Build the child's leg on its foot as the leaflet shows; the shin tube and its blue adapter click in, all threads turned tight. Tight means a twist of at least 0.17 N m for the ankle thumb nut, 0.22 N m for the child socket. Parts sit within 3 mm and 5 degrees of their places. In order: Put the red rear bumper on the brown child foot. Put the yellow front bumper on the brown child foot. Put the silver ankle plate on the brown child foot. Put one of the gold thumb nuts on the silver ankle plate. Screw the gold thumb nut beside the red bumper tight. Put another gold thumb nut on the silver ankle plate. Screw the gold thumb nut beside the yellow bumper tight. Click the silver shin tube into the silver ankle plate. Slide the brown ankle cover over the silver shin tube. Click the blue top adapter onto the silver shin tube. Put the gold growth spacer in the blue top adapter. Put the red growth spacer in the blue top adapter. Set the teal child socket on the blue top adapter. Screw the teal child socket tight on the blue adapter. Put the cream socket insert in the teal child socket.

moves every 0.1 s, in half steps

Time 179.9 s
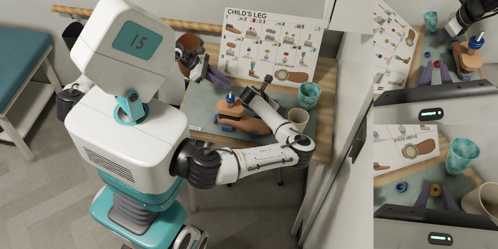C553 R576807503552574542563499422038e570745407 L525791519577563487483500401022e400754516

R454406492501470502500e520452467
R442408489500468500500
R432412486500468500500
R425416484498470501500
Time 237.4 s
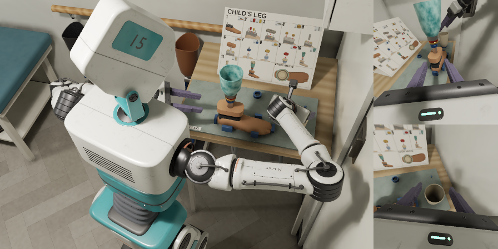C553 R589780475545571555578499438090e574717366 L496781488593537506506500400056e361768499

R506526501508506497500e503522500
R503516500
R500510500
hold
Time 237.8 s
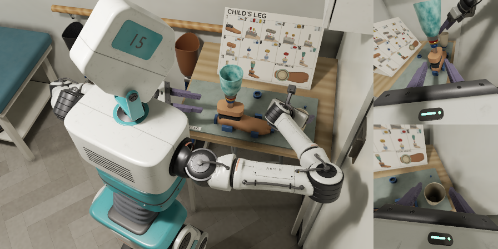C553 R589784475547568556577500436090e575720367 L496781488593537506506500400056e361768499

hold
hold
R500516500
R500532500
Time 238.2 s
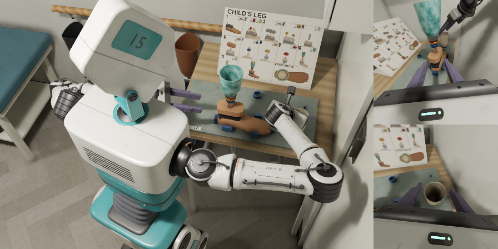C553 R589785476547568556577500436090e575720367 L496781488593537506506500400056e361768499

R500532500
R500520500
hold
R500502500
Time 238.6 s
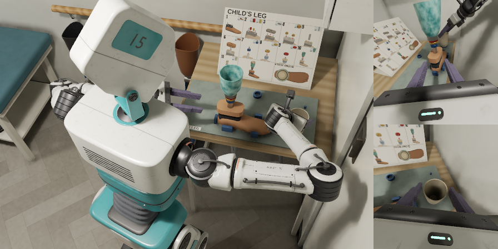C553 R589790475547568556577500436090e575721368 L496781488593537506506500400056e361768499

R500500500500500500483
hold
hold
hold
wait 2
